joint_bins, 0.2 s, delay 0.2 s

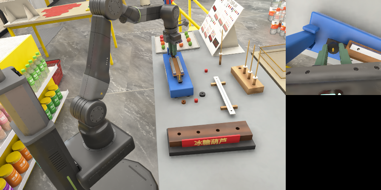R joints -6 39 64 2 75 23, 646 2 97, 4 4 -100, -31 -95 -5, 25. Torso joints 328. Base. Camera -206 -726 664, 50 63 -60, 70 -70 -15

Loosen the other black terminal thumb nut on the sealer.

128 128 127 127 129 44 0 128 128 128 128
